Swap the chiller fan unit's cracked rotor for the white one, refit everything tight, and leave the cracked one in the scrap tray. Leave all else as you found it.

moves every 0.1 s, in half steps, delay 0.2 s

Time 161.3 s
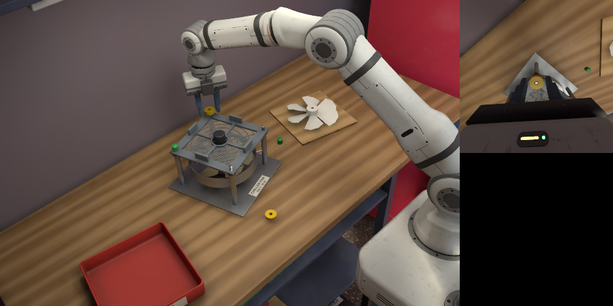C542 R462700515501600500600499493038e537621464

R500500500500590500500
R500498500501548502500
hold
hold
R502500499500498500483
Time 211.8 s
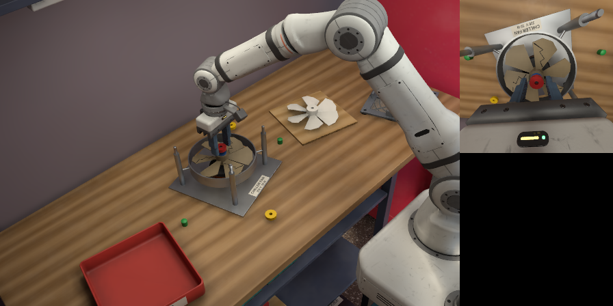C542 R470710486500600500436500423038e544608450

R501500497499596498500
R501500497500612500500
R502500499500614500500
R500500500500616500500
R498500501500616500500
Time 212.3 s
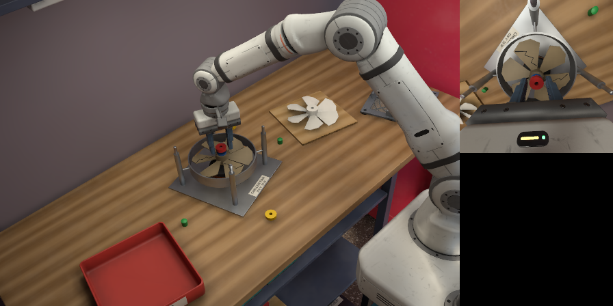C542 R470710486500600500401500489038e544608450

R500500500500616500500
R502498499500616500500
R500500500500614500500
R500500500500614500500
R500500500500616500500
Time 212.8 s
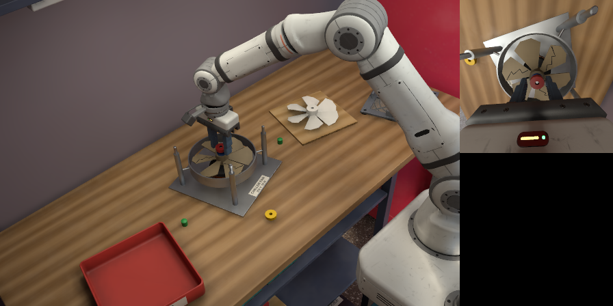C542 R470710486500600500449500586038e544608450

R500498500500616500500
R500498500500616500500
R500500500498614501500
R500500500498614501500
R502500499500616500500
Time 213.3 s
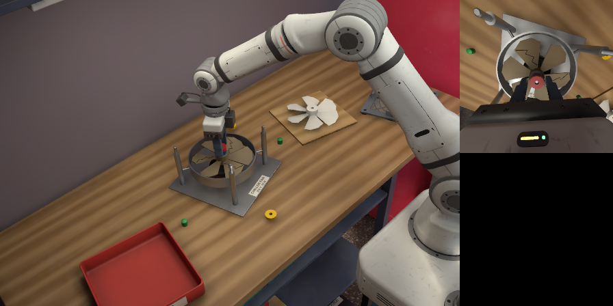C542 R470710486500600500548500588038e544608450

R500500500500616500500
R500500500500616500500
R500500500500616500500
R500500500500614500500
R500498500498614501500
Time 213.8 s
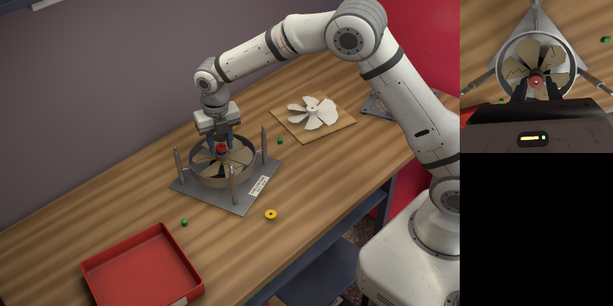C542 R470710486500600501600500502038e544609450

R500498500498602501500
R502500499500560500500
R501500497500520500500
R500500500500502500500
R500500500500500500483
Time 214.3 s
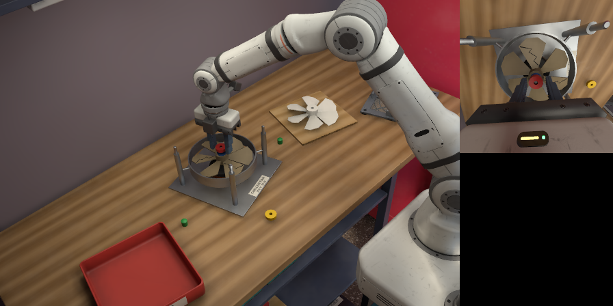C542 R470710485500600500585500448038e544608450

R500500500
hold
hold
R502498499500486500500
R502498499500446500500
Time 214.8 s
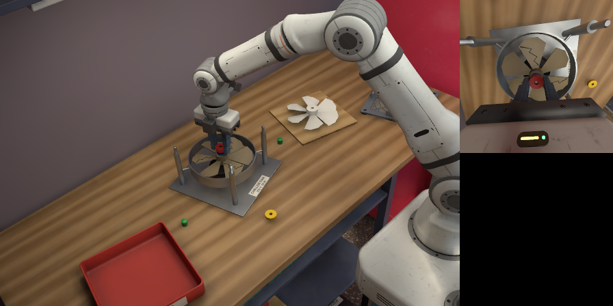C542 R470711486500600500586500448029e544609450

R502498499500406500490
R502496499500388500500
R502496499500384500500
R502496499500384500500
R502496499500384500500
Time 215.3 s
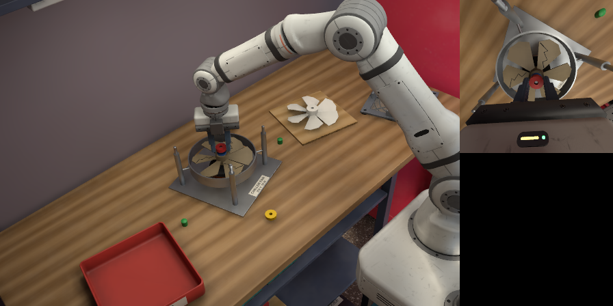C542 R470710486500600500598500522029e544609450

R502496499500384500500
R502496499500384500500
R499494498500386500500
R499494498501386502500
R499494498501384502500
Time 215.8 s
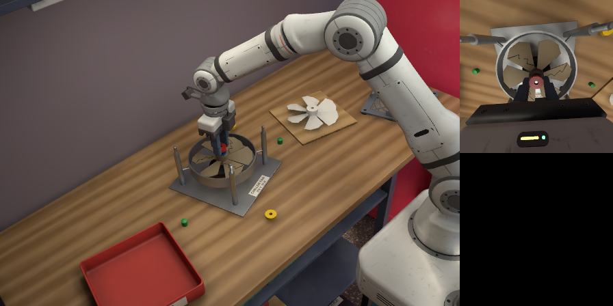C542 R470710486501600500521500598029e544609450

R499494498500384500500
R499494498500384500500
R501492497500384500500
R501492497500384500500
R500492496500386500500
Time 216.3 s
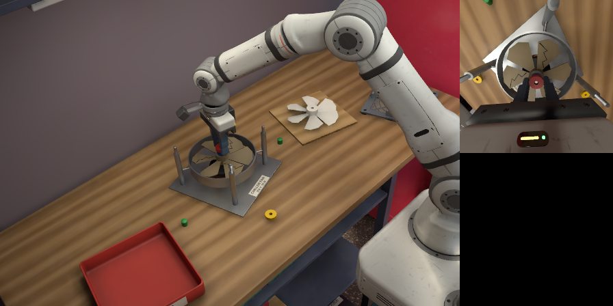C542 R470710486500600500434500575029e544609450

R500492496500386500500
R500492496500384500500
R500492496500384500500
R500490496500384500500
R500490496500384500500
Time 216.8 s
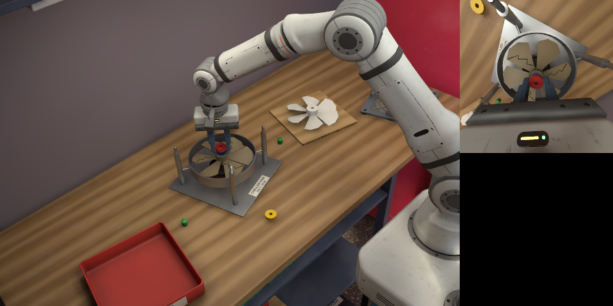C542 R470710486500600500404501471029e544609450

R501496497498398501500
R501500497498440501500
hold
R501500497500498500500
hold
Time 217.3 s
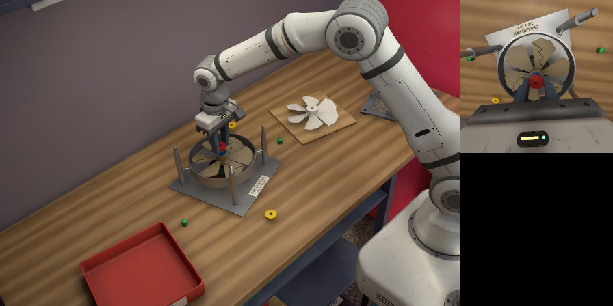C542 R470709486500600500436500423029e544608449

R501492497
R501466497500504500500
R504440500500520500500
R511422513500556500500
R521426533499588498500
R532448558500604500500
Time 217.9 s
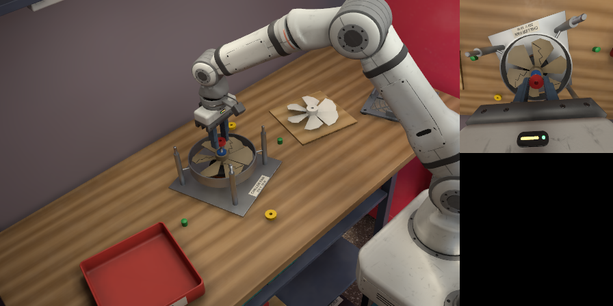C542 R471701486500600501429500430029e548605448

R543474576500606500500
R549492584500606500500
R549498584500606500500
R550502584500608500500
R550506582500608500500
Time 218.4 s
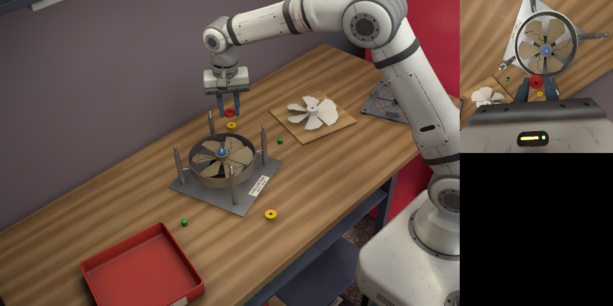C542 R481692505500600500403500525029e554604455

R547522581500606500500
R542540572499606498500
R532564556499606498500
R521580539502606499500
R511592519502608499500
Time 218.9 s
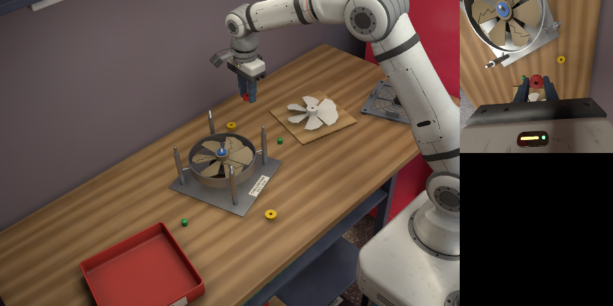C542 R492700525500600499466501594029e555608465

R505594507500606500500
R501594502500604500500
R500588500500594500500
R501576497500572500500
R499562498501546502500
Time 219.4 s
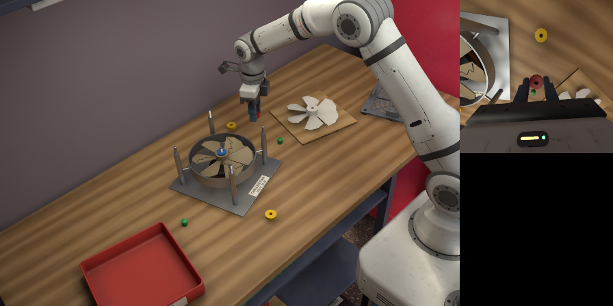C542 R494722528501600500548500588029e550616472

R500544500501522502500
R500528500
hold
hold
hold
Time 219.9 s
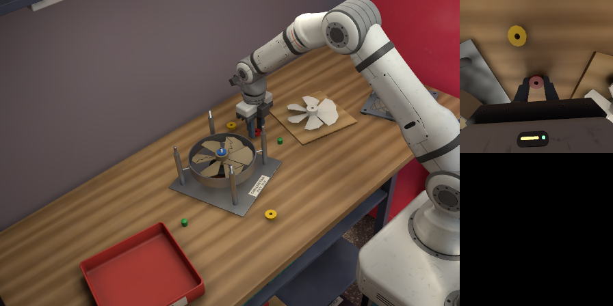C542 R494734527500600500571500570029e547620475

R500500500500500500513
hold
hold
hold
hold
hold
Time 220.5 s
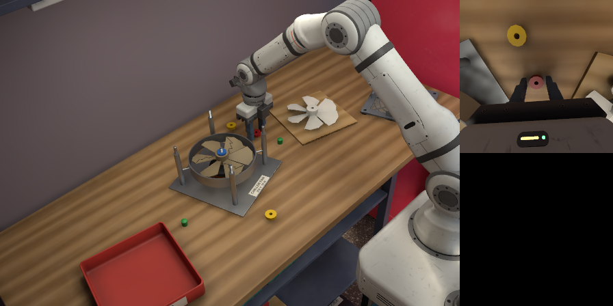C542 R494734527500600500571500570042e547620475

R500472500500494500494
R500440500500488500500
R501410497500476500500
R501398497500468500500
R499392496500464500500
R495392491499462498500
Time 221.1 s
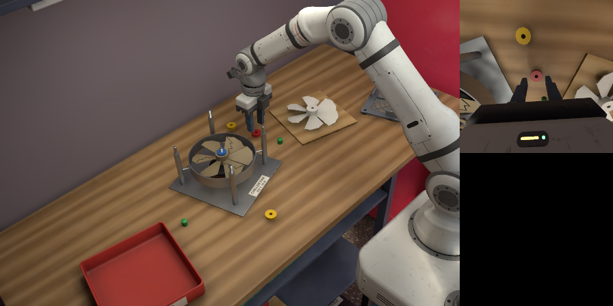C542 R494718527500600500559500581036e552614470

R486400473499462498500
R474412452500462500500
R459438430500464500500
R449464414500464500500
R444488408500462500500
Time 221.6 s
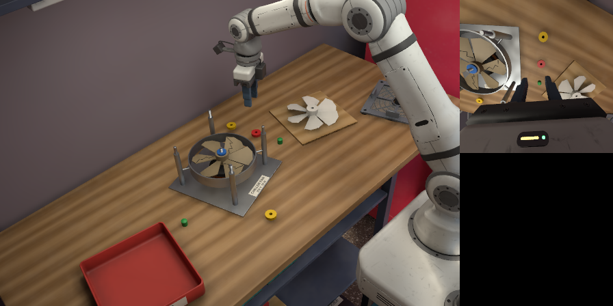C542 R489694518500600500529500596036e555606461

R445496405500462500500
R445502405500464500500
R447510409498464501500
R455532425498466501500
R467552446500470500500
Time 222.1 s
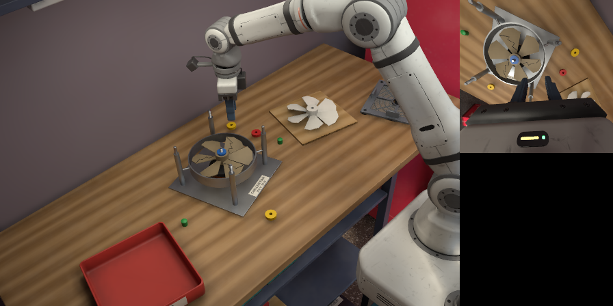C542 R476693496500600501499499600036e551604450

R482556470500476500500
R493548488500482500500
R499530496498488501500
R500516500
hold
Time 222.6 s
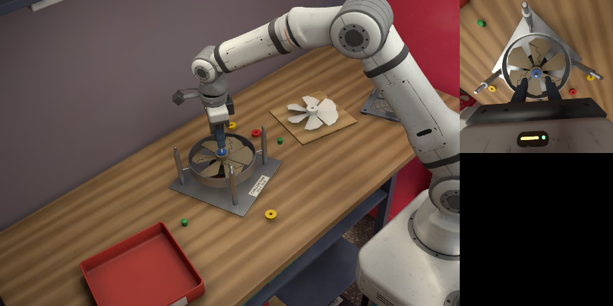C542 R470705486500600500476500597036e545607449

hold
hold
hold
hold
R500514500
R500530500
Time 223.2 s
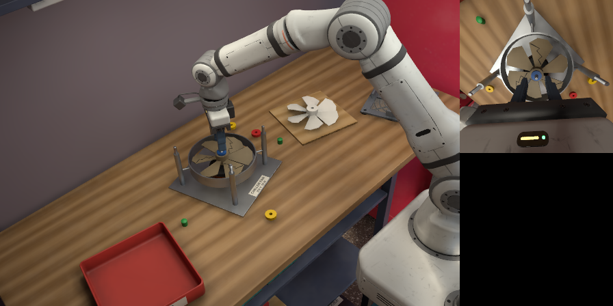C542 R470706486500600500475500597036e545607449

R500534500
R500528500
R500518500
R500510500
R500504500
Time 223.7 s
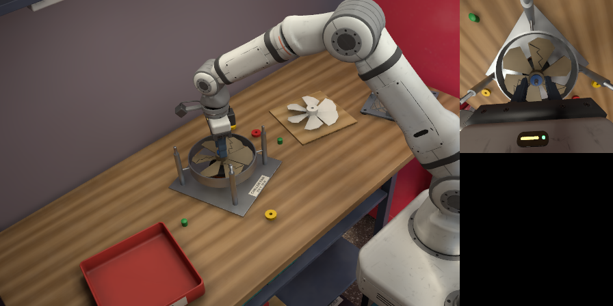C542 R470713486500600500475500597036e543610450

hold
R500500500500500500481
hold
hold
hold
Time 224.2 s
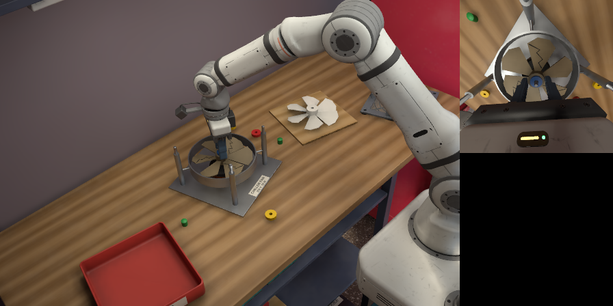C542 R470713486500600500475500597028e543610451

hold
hold
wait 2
R500470500
R502440499
R512412493
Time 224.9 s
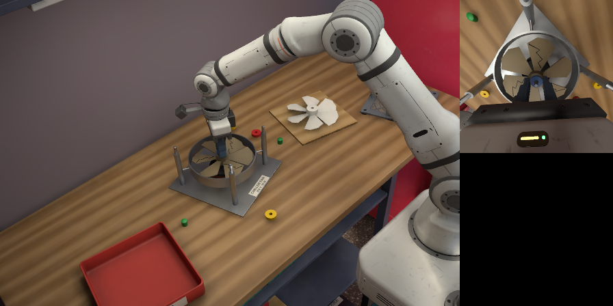C542 R470712486500600500475500597025e543609450

R526408484
R554428467
R578460452
R594484443
R596496443
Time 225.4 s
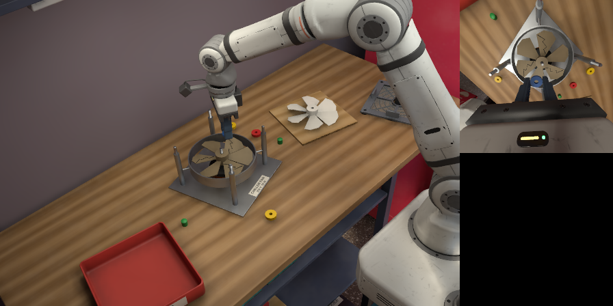C542 R480693480500600500475500597025e557599443

R596504443
R593514446
R584538451
R568566460
R543590473
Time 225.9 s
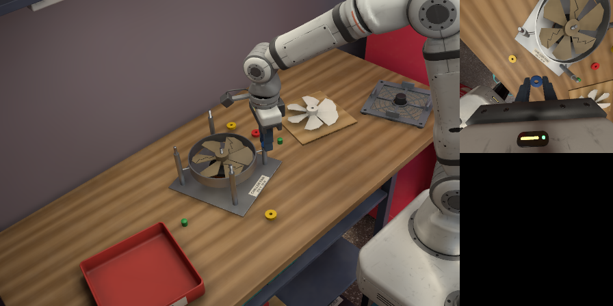C542 R507698465500600500475500597025e577590432

R521604488
R505610496
R500606500
R500592500
R501574502
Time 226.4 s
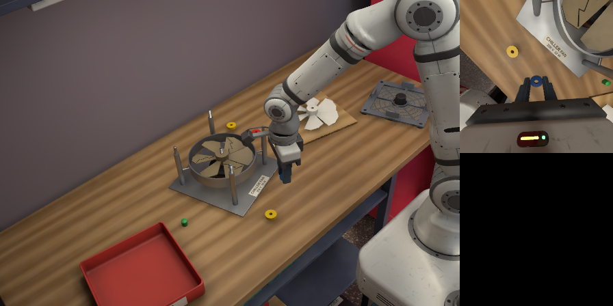C542 R511725462500600499475501597025e566594437

R500552500
R500534500
R500516500
hold
hold
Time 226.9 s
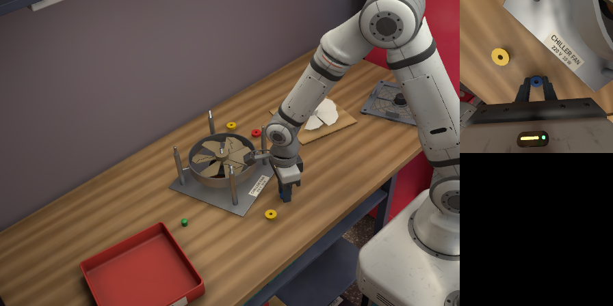C542 R511735462500600500475500597025e557599442

R500500500
hold
hold
hold
R500500500500500500511
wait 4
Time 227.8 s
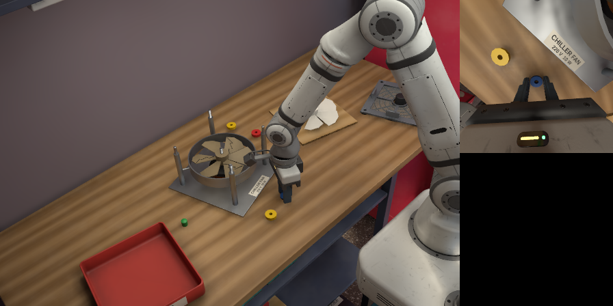C542 R511735462500600500475500597036e557599442

hold
R500470500500500500514
R500438500
R502408499
R500394500
R498384501
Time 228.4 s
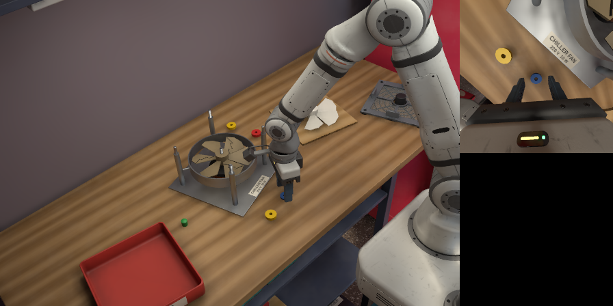C542 R511724462500600500475500597050e565594438

R494384502
R477392513
R457406527
R430436541
R413464552
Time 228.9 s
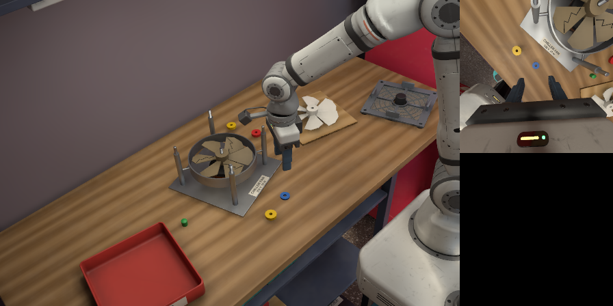C542 R508698464500600500475500597050e579589432

R400486559
R400496559
R408502556
R414502551
R432502540
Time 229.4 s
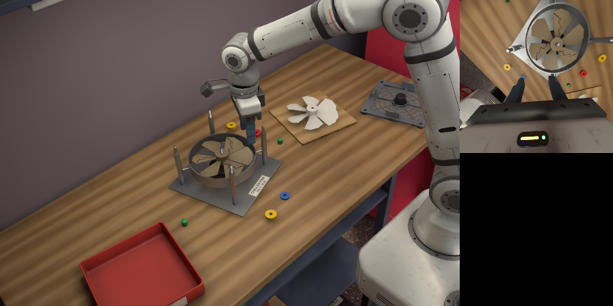C542 R482691479501600500475501597050e559597442

R449500530
R470500518
R486500509
R495500504
hold
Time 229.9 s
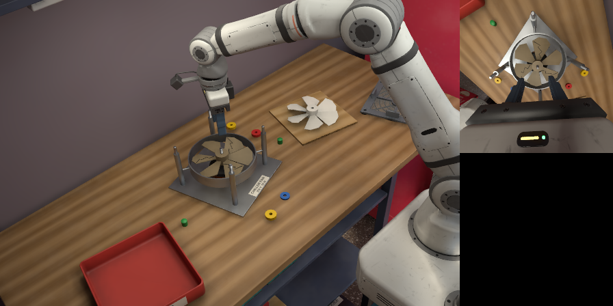C542 R470691486500600500475500597050e549604447

hold
hold
hold
R501528497
R499558498
R500584500
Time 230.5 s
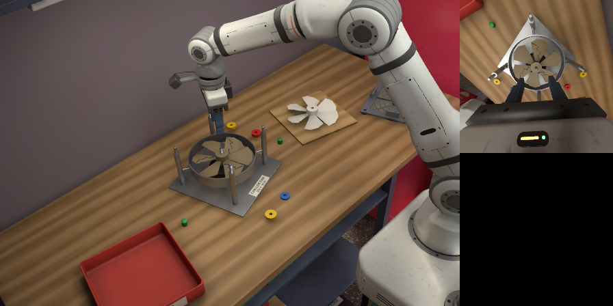C542 R470694486500600500475500597050e549604447

R501590502
R502580499
R500562500
R500538500
R500522500
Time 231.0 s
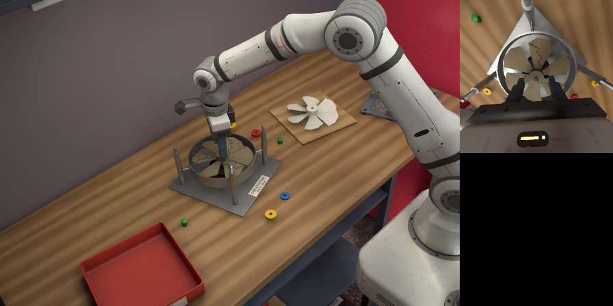C542 R470713486500600500475500597050e543610450

hold
hold
hold
R500500500500500500474
hold
hold
